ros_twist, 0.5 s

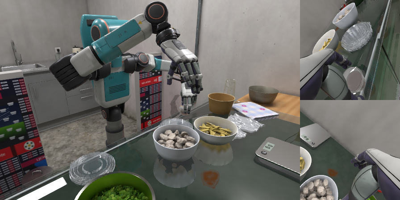R 617 -91 1194, 0 0 -100, 100 0 0, 93, tips 15 -10 122, 21 103 119, 4 105 123, -13 105 119, -28 101 98. L 405 216 956, 0 0 -100, -77 64 0, 78, tips 15 -1 122, 23 -93 122, 6 -95 123, -9 -31 79, -18 -32 71. Camera 945 -528 1351, -69 62 -36, 67 74 -1

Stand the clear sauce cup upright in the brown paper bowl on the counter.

right_twist: {linear: {x: 0.000, y: 0.000, z: 0.000}, angular: {x: 0.00, y: 0.00, z: 0.00}}
right_gripper: {position: 0.093}
right_thumb: {thumb_x: 0.000, thumb_y: 0.000, thumb_z: 0.000}
right_index: {index_x: 0.000, index_y: 0.000, index_z: 0.000}
right_middle: {middle_x: 0.000, middle_y: 0.000, middle_z: 0.000}
right_ring: {ring_x: 0.000, ring_y: 0.000, ring_z: 0.000}
right_little: {little_x: 0.000, little_y: 0.000, little_z: 0.000}
left_twist: {linear: {x: -0.001, y: 0.000, z: -0.021}, angular: {x: 0.00, y: 0.00, z: 0.00}}
left_gripper: {position: 0.075}
left_thumb: {thumb_x: 0.000, thumb_y: -0.004, thumb_z: 0.000}
left_index: {index_x: 0.000, index_y: 0.004, index_z: 0.000}
left_middle: {middle_x: 0.000, middle_y: 0.004, middle_z: 0.000}
left_ring: {ring_x: 0.000, ring_y: 0.000, ring_z: 0.000}
left_little: {little_x: 0.000, little_y: 0.000, little_z: 0.000}
